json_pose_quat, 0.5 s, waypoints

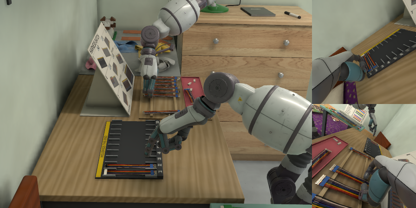R 600 -301 14, 0 5 -100, 11 99 5, 7, tips 24 38 133, 27 77 136, 9 54 86. L 524 267 78, -1 1 -100, -100 -1 1, 0, tips 44 -96 117, 40 -136 150, 7 -50 81. Base. Camera 594 1237 697, -1 -91 -42, -100 0 3
{"right": {"position": [0.600, -0.301, 0.014], "rotation": [0.000, 0.054, 0.998, 0.026], "gripper": 0.007, "thumb": [0.024, 0.038, 0.133], "index": [0.027, 0.077, 0.136], "middle": [0.009, 0.054, 0.086]}, "left": {"position": [0.524, 0.267, 0.078], "rotation": [0.001, 0.711, -0.703, -0.009], "gripper": 0.000, "thumb": [0.044, -0.096, 0.117], "index": [0.040, -0.136, 0.150], "middle": [0.007, -0.050, 0.081]}, "base": [0.000, 0.000, 0.000]}

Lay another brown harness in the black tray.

{"right": {"position": [0.599, -0.302, 0.049], "rotation": [-0.001, 0.054, 0.998, 0.027], "gripper": 0.000, "thumb": [0.026, 0.051, 0.128], "index": [0.029, 0.064, 0.130], "middle": [0.009, 0.054, 0.080]}, "left": {"position": [0.525, 0.266, 0.078], "index": [0.040, -0.136, 0.149], "middle": [0.007, -0.050, 0.080]}}
